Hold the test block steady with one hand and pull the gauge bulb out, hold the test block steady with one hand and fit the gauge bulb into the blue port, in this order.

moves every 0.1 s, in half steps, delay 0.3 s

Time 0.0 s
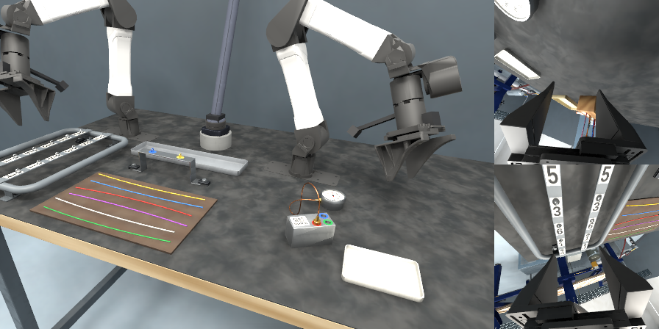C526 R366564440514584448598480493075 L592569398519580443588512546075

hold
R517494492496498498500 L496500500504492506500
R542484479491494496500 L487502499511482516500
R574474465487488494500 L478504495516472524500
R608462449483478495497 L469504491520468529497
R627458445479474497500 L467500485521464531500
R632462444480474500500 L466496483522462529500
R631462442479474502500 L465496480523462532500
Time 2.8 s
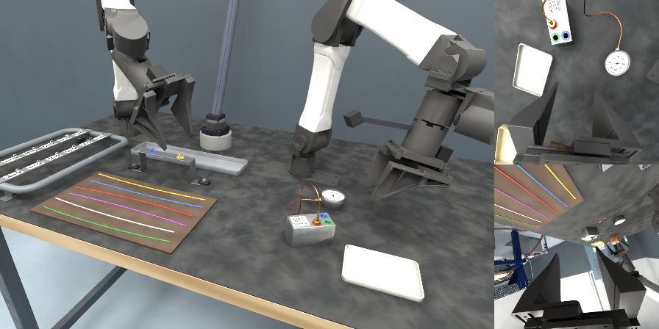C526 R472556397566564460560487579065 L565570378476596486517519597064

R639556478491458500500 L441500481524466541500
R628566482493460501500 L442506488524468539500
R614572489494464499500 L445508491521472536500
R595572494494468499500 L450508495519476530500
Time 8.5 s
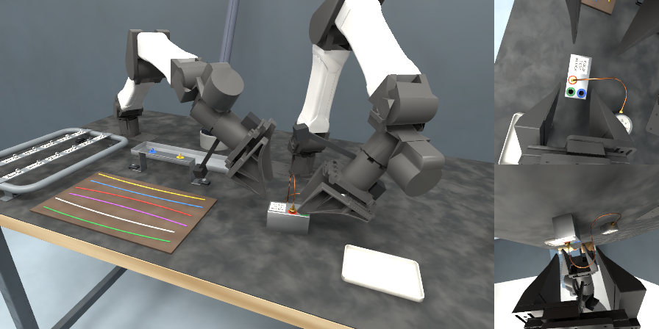C526 R516571385580556480524500597065 L532574376451587500522512597054

hold
hold
hold
hold
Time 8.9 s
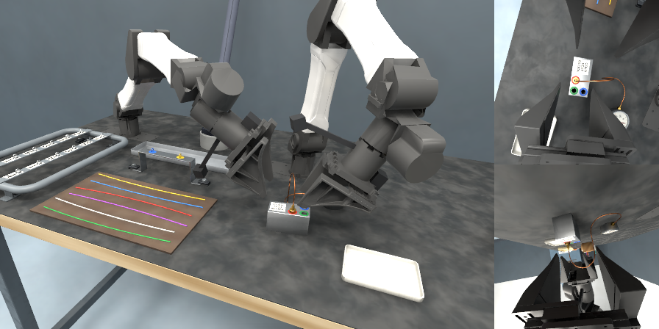C526 R516571385580556480524500597065 L531572375453588500522512597054

hold
R498522486500494500497 L496496494495498498492
R484538476504492502494 L491506492493496501477
R490558469 L484514491493494501500
R499580473507490503500 L481520494493494501497
R514596489509488504500 L477520497
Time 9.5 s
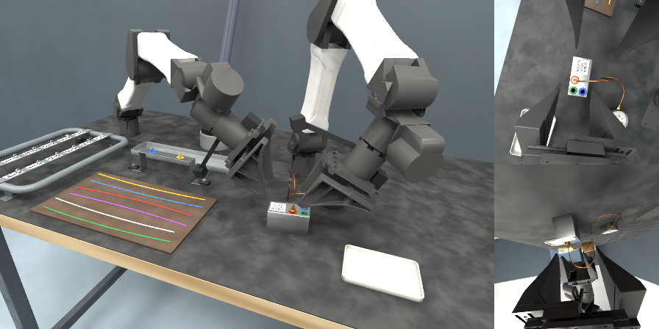C526 R516571385581556480524500597062 L531572375453588500522511597052

R531598509509484504500 L478514495493494501500
R536586522509484504500 L481508494
R529566524507486503500 L483504495493496501500
R525544522 L487500494
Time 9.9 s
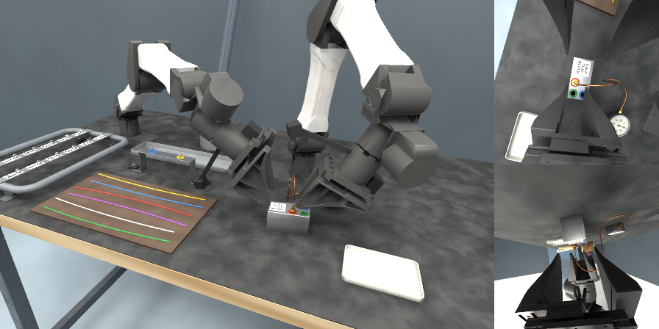C526 R516575379582554481521502598059 L530575376453588500521511597028

hold
L491496496
R504522515504494502487
hold
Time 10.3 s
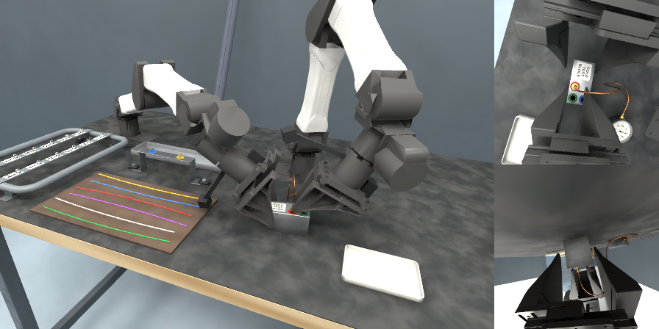C526 R520584380582555486517500599059 L528577375454589499520511597028

hold
R502526514
hold
hold
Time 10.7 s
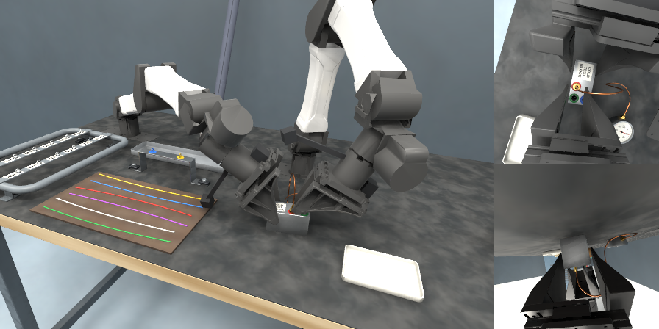C526 R521583380583555486516500599046 L528577375454589498519512597028

R506516511502494501482
hold
R505516513
hold
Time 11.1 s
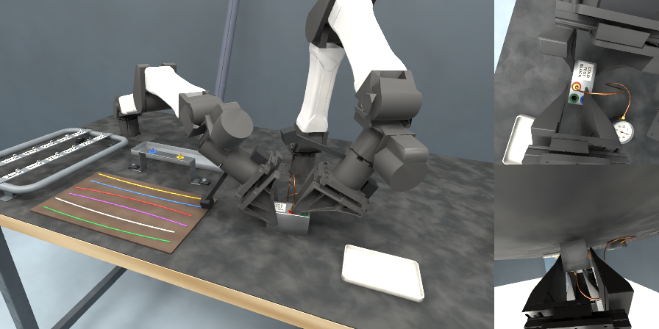C526 R521585380582555487516500599040 L528577375454589498519512597028

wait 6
R492536514508500508500 L488496508497504501497
R481554518511502514500 L484500511500508500500
R479558517513504515500 L488506503502508501500
L492512494504506502500
R479556517 L498512490
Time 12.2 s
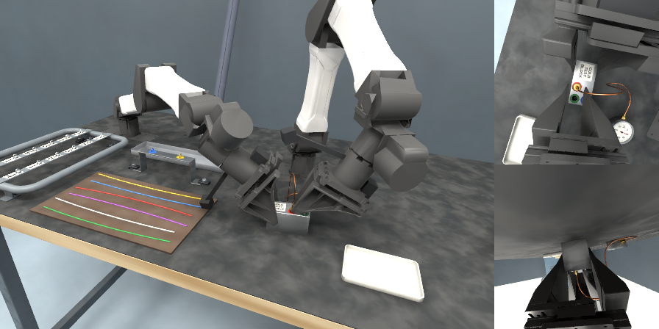C526 R521585380582555487516500599040 L528577375454589498520512597025

L500510491504504502495
L500504489
hold
hold
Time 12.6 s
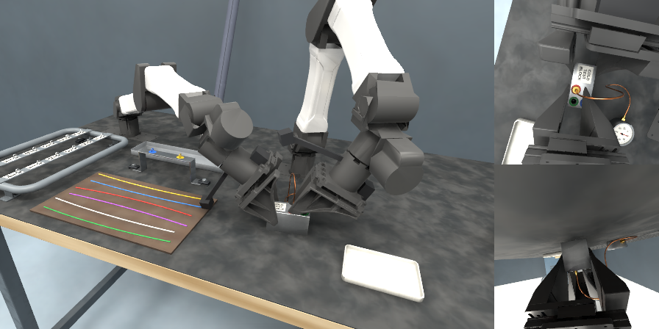C526 R521585380582555487516500599040 L527579376454589501521510597020

L500502489498504499480
hold
L500502489
hold
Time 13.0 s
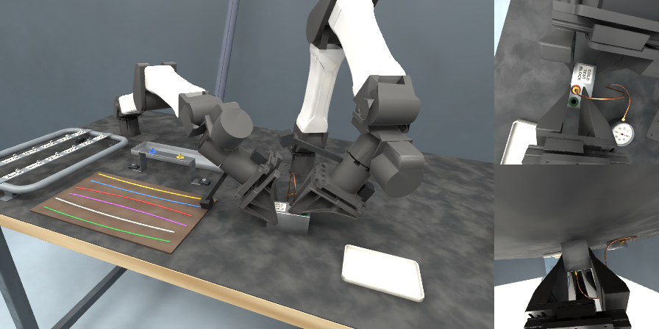C526 R521585380582555487516500599040 L527578375454589502521509597011

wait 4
L493476495498502505500
L487450501498500510500
L487432501
L487418499
L488410497494500508500
L491408496493500506500
L492412499493498506500
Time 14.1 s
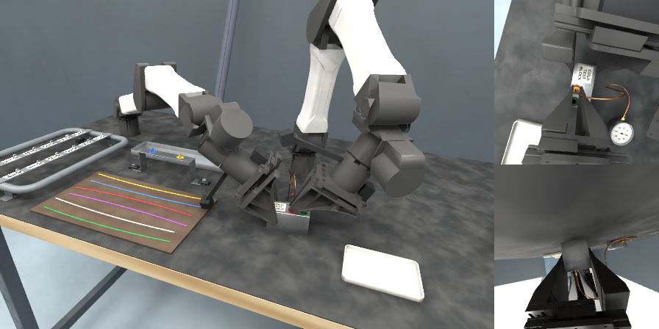C526 R521585380582555487516500599040 L527577375453588502521509597011

L491416500493498506500
R468572528
hold
hold
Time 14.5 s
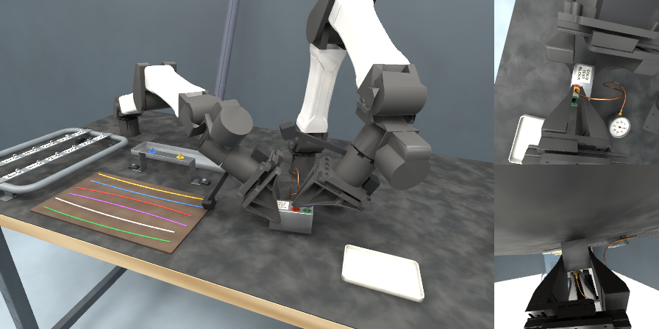C526 R522582379584552485516502599040 L529573374456590502523509597011

hold
hold
hold
hold
L483430499491498516500
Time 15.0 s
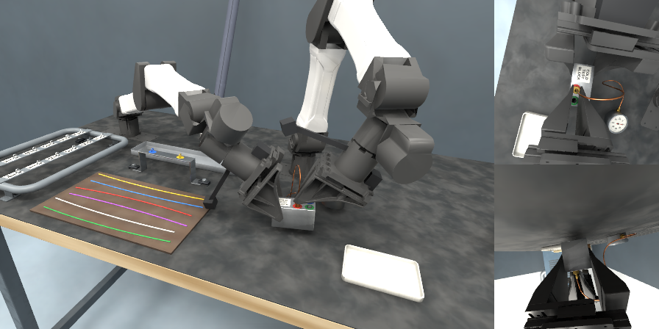C526 R523582379585551485516502599040 L529572375457590503523508597011

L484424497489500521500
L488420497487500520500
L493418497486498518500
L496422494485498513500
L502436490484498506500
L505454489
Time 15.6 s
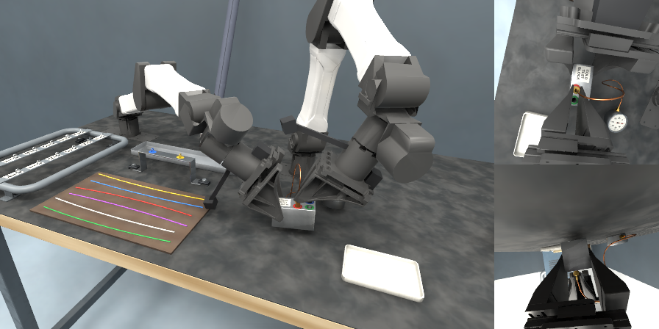C526 R523582379585551486516502599040 L529571375456590503524508597011

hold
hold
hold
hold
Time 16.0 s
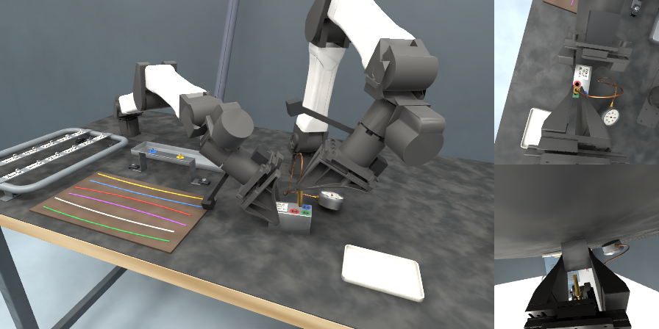C526 R521585380583554486517500599040 L530565374453588499523513596011

hold
hold
L499476497
hold
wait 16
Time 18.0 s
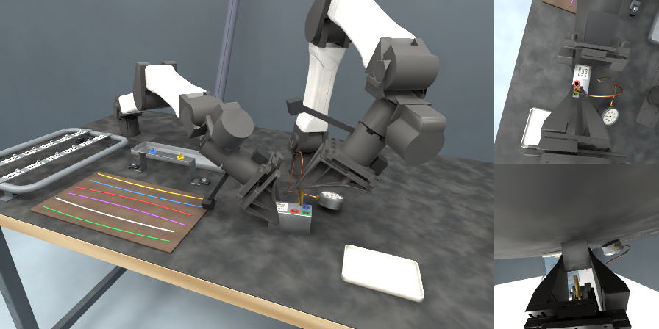C526 R521585380583554486517500599040 L530564374453588500523513597011

hold
hold
hold
hold
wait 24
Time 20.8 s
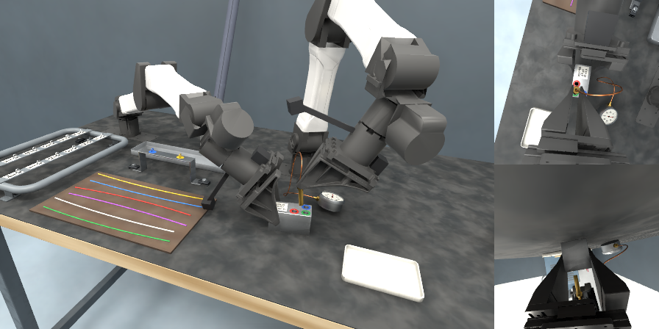C526 R521585380583554486517500599040 L530564374453588500523513597011

hold
hold
hold
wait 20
L498498510502504510500
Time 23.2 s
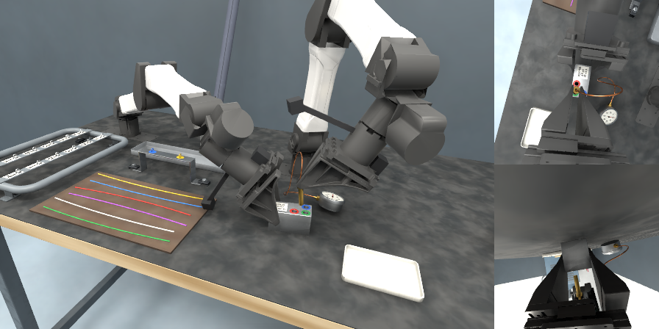C526 R521585380583554486517500599040 L530564374453588500523513597011

L501514522508506517500
L502516529508508521500
L504516535506508522500
L501506538500506520500
L503494534495504515500
L501496529498502514500
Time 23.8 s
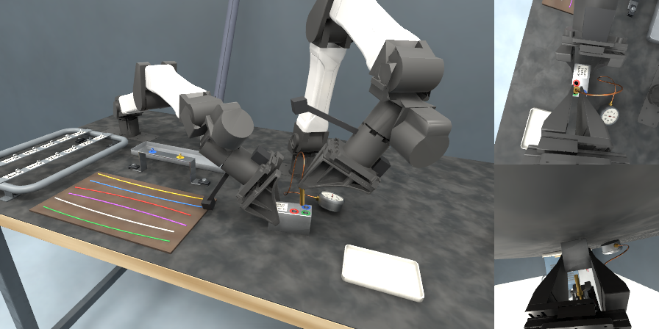C526 R521585380583554486517500599040 L531566375451587500524513596011

L501500522503500512500
L498502519506500511500
L496502518508498512500
hold
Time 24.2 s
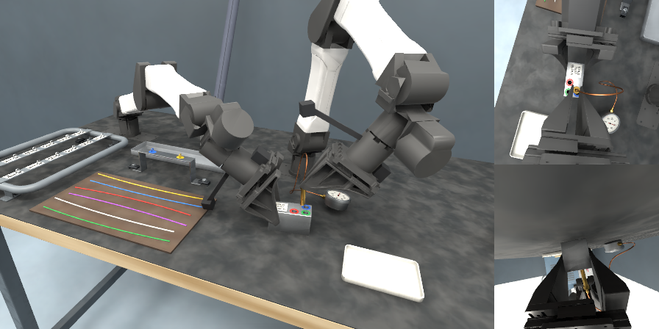C526 R521585380583554486517500599040 L533567379446584501525514596011

hold
L491502516
hold
hold
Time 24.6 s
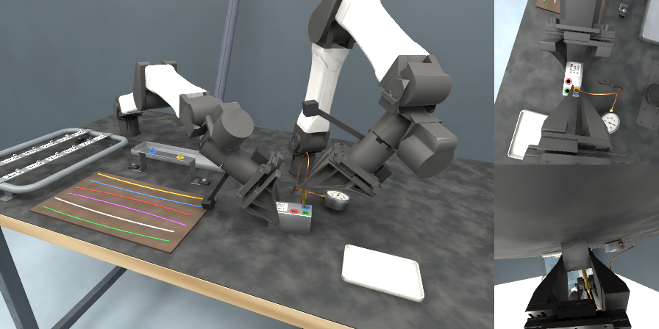C526 R521585380583555486517500599040 L534568379445584501524514596011

hold
hold
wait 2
L500508511510496507500
L506514511512494507500
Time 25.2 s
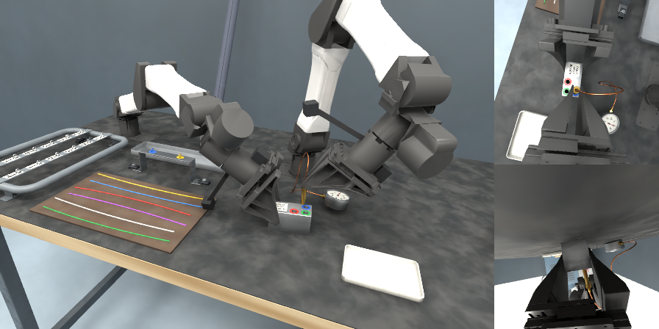C526 R521585380583555486517500599040 L533568379445583501524514596011

L506516511
hold
hold
hold
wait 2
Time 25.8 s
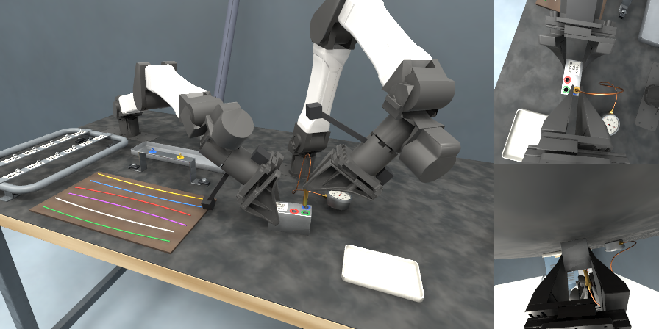C526 R521585380583555486517500599040 L535569380444583502521512597011

hold
L499508508508498506500
L500508509508496506500
L503510508
L504510506508496506500
L505508498
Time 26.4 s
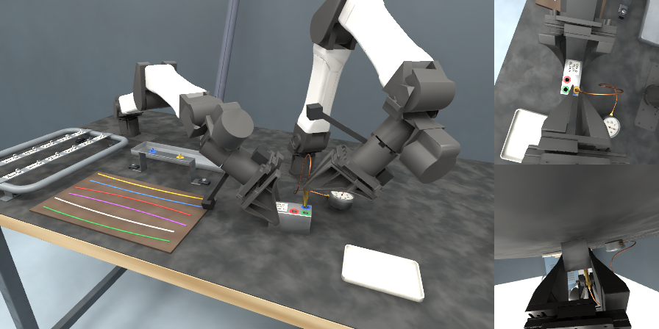C526 R521585380583555486517500599040 L535569380444583502521512597011

L506510492507498505500
L505514489508498506500
L502516490510498507500
L502518490
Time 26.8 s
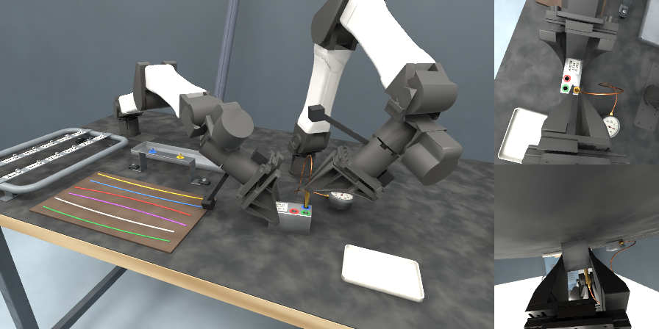C526 R521585380583555486517500599040 L535570379444583502520511597011

hold
hold
hold
L505514489504500502500
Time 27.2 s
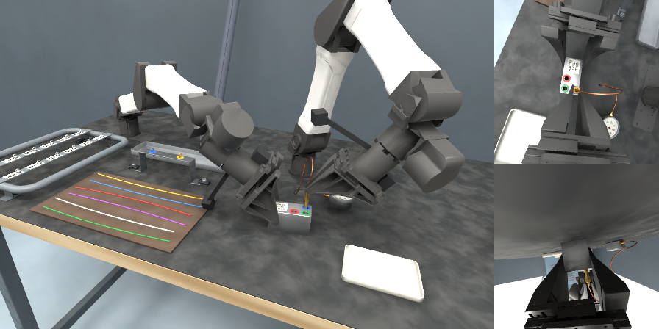C526 R521585380583555486517500599040 L535570379441581506519507598011

L508512486504498502500
L511516485506498501500
L511520485
L511522485504500500500
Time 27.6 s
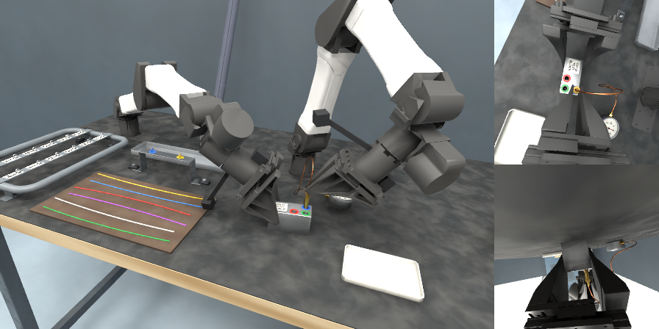C526 R521585380583555486517500599040 L535571379441580506519506598011

hold
hold
hold
hold
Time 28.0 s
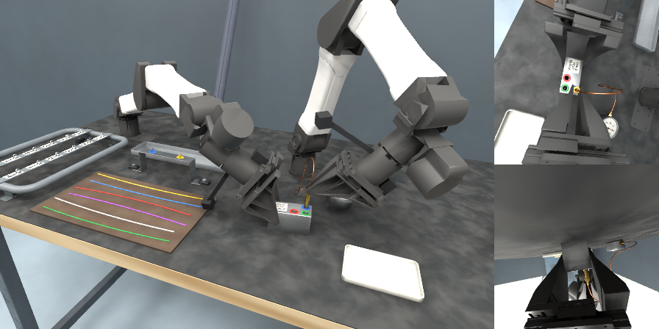C526 R521585380583555486517500599040 L536572379439579509519503598011

hold
hold
L502512496489500486500
L498514505480502476500
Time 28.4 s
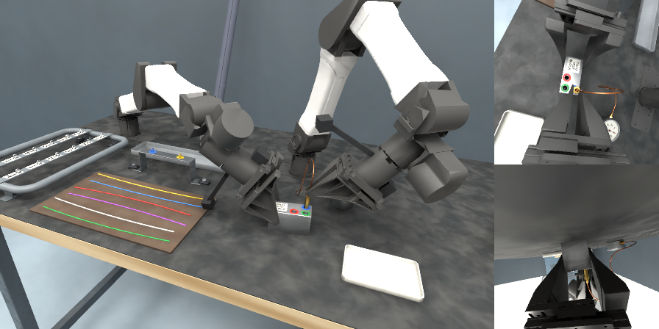C526 R521585380583555486517500599040 L536572379439579509519503598011

L498516505476502474500
L499522502481502474500
L504534500493502482500
L509552500501500487500
L512568503503502488500
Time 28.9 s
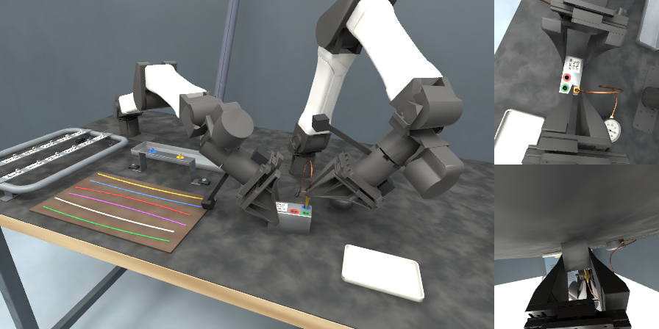C526 R521585380583555486517500599040 L535572379443582505519508598011

L515584506505502485500
L524600506505506478500
L533612506506508472500
L536610507507510468500
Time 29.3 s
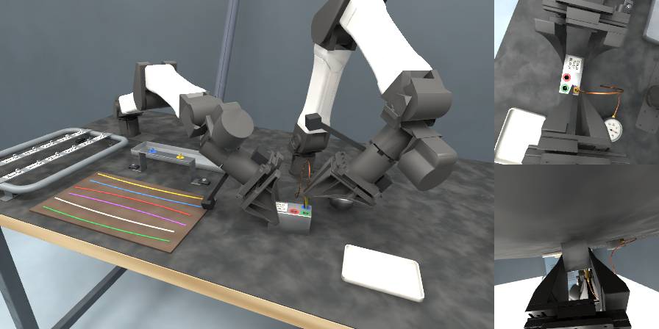C526 R521585380583555486517500599040 L535573379446584502519510598011

L534596508508510471500
L521560507507508479500
L509534508506504487500
L508532508507504490500
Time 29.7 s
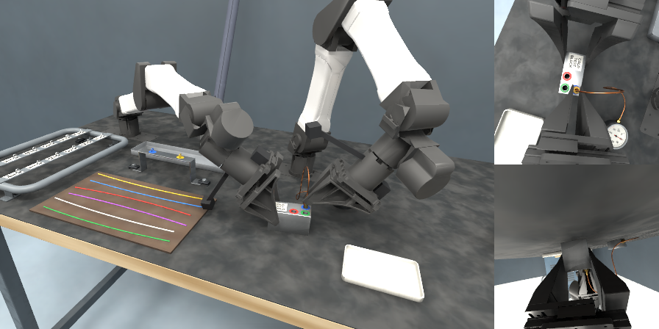C526 R521585380583555486517500599040 L535578379446584502518510598011

L508532508
L508532508
hold
R479554519 L508530506505504489522
R485548515512500512500 L505518502503502493500
R491540511508500508516 L504502495498500495540
R494536513507496505500 L506492476489498495525
R497526512505494502516 L507482459480496496507
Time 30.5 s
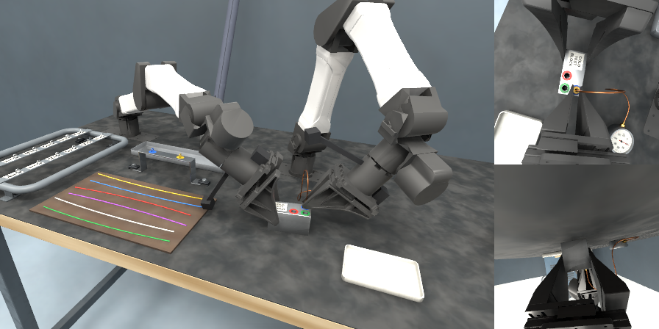C526 R521585380583555486517500599040 L535579379445584502518509598013

R495486498497496497500 L507484450476496494500
R490444487491496492500 L504488447473498492500
R479424489 L498508455478498495500
R460406496 L493530471486498498500
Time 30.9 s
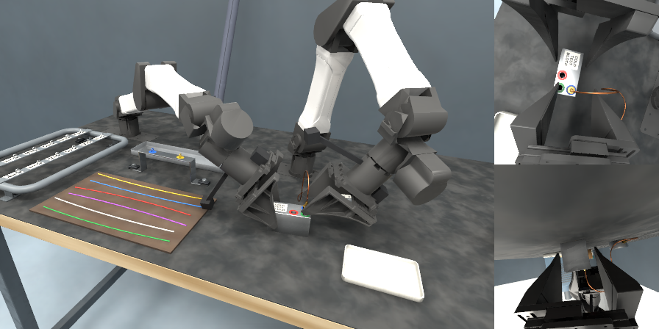C526 R521585380582555486517500599060 L535579380445583504519508598060

R430390511495500496500 L494540480
R406376524500502500500 L494546489493496501494
R403370523 L493550495
R411374518493500495500 L500552500502498496492
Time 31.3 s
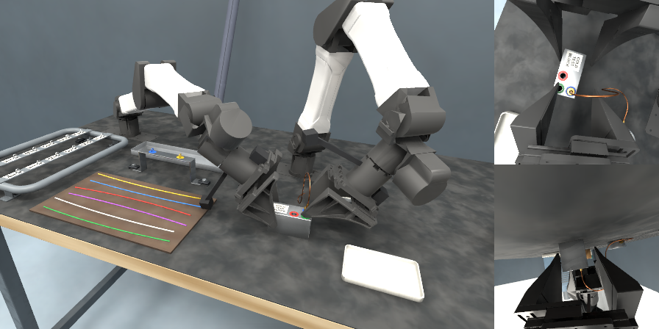C526 R518583380582555487516499599060 L534579378446584501520512597060

R425400517493500495500 L504552502503500493500
R440432517
R457462518
hold
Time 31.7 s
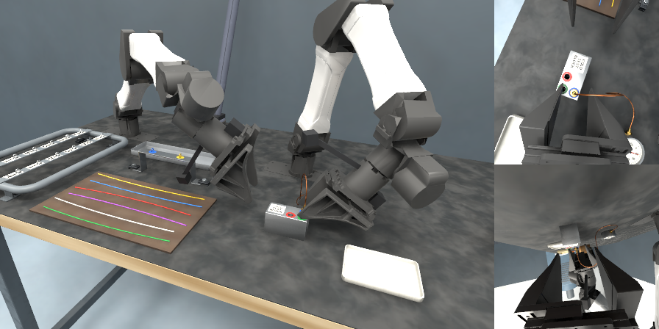C526 R506570383581556485519498598060 L533580376442581496517517597046

hold
L507552510507502488482
hold
L508552512
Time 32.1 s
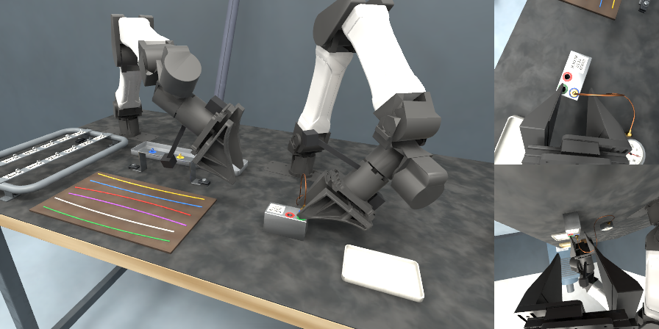C526 R499564383582555483520500598060 L532580376441581495517518597046

hold
hold
hold
L509514510507504488500
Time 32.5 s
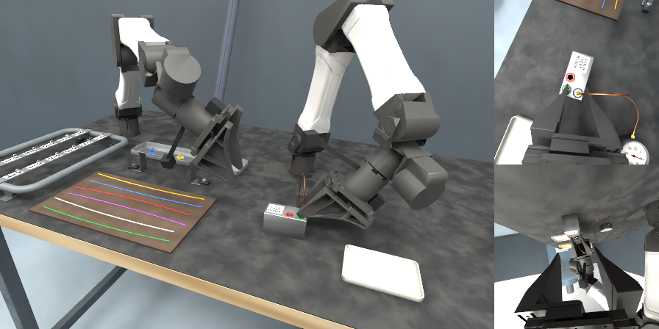C526 R499564384582555484519500598060 L532580375440580493516520597029

L509484504503508488516
L513482501506514485500
L516488494508520482524
L515494485508524482500
L514504484512526483500
L509512495
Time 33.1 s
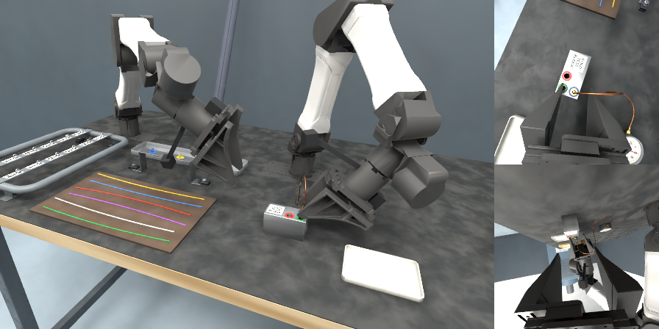C526 R499564384582555484519500598060 L532579376442582496518517597056

hold
hold
hold
hold
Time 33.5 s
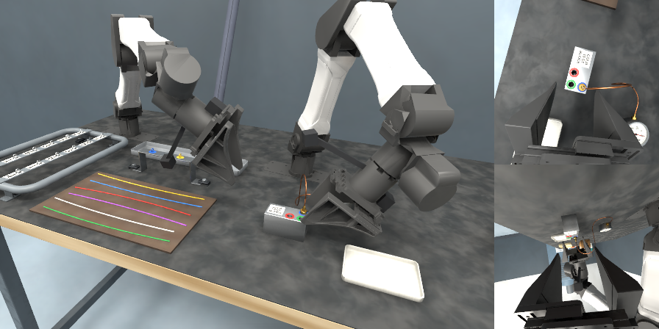C526 R499564384582555484519500598060 L534578372447585502528515595068

hold
hold
hold
L495518498500506500497
L485534495497508503494
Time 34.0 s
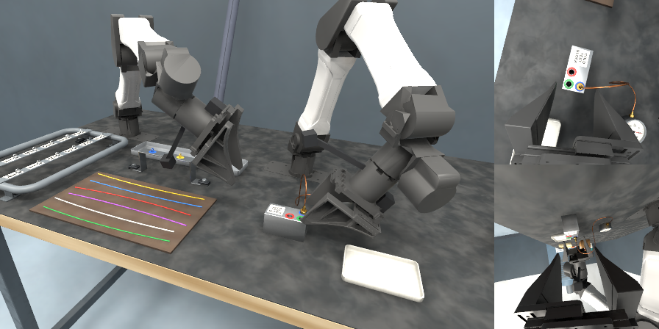C526 R499564384582555484519500598060 L534578373448585505529513595068

L479544497496510505500
L476552500497512507500
L478548506
L482538505499508508500
L486526502
